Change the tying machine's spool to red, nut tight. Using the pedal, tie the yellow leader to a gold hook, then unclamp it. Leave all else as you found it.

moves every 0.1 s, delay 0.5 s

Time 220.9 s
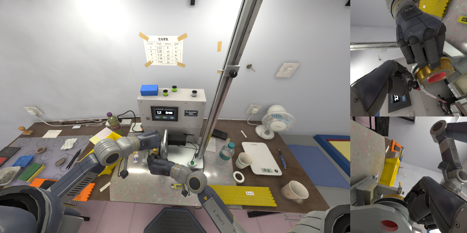C545 R475636315461536585408485464000t521544580i518545623m506543575r490540566l478539559e564632224 L476623333503565576400505499000t505463624i524445626m507455569r491459562l478459556e394611247 E503546

Lt513506500i488495500
Lt510502500i492499500
Lt505494499i497506499
Lt502487497i501513497
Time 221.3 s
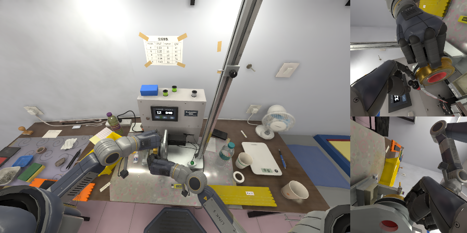C545 R475636315461536585408485464000t521544580i518545623m506543575r490540566l478539559e564632223 L476623333503565576400506499003t503467624i528442625m507455569r491459562l478459556e394611248 E503546

Lt501485496i502515496
Lt498487497i502514496
Lt497487497
Lt497486496
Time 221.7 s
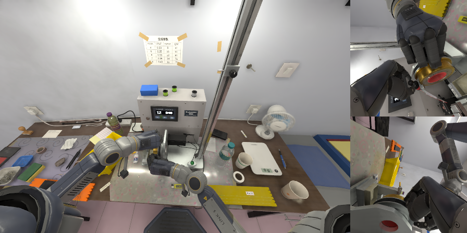C545 R475636315461536585408485464000t521544580i518545623m506543575r490540566l478539559e564632224 L476623333503565576400505499010t516471625i516437625m507455569r491459562l478459556e394611248 E503546

Lt498485496i503514495
Lt499485496i504514495
Lt499484496i503515495
Lt501484497i502515495
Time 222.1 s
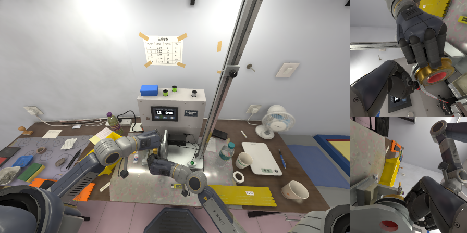C545 R475636315461536585408485464000t521544580i518545623m506543575r490540566l478539559e564632224 L476623333503565576400506499005t515468624i516441625m507455569r491459562l478459556e394611248 E503546

Lt502484497i500515495
Li499515495
Lt497499500i503501500
Lt495502500i504498500
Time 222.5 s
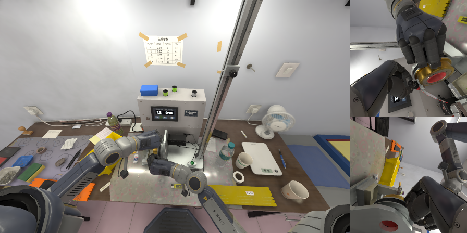C545 R475636315461536585408485464000t521544580i518545623m506543575r490540566l478539559e564632224 L476623333503565576400505499003t510467624i521442625m507455569r491459562l478459556e394611248 E503546

Lt497503500i503497500
Lt501506500i498495500
Lt508507500i493493500
Lt512507500i488494500
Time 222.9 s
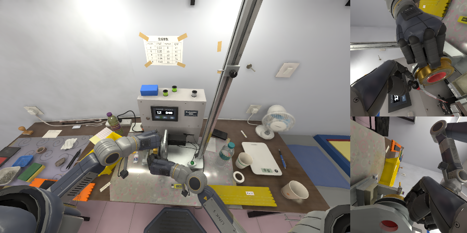C545 R475636315461536585408485464000t521544580i518545623m506543575r490540566l478539559e564632224 L476623333503565576400505499000t505463624i526446625m507455569r491459562l478459556e394611248 E503546

Lt511503500i490497500
Lt507497499i495504499
Lt503490498i499511497
Lt502485497i502515496
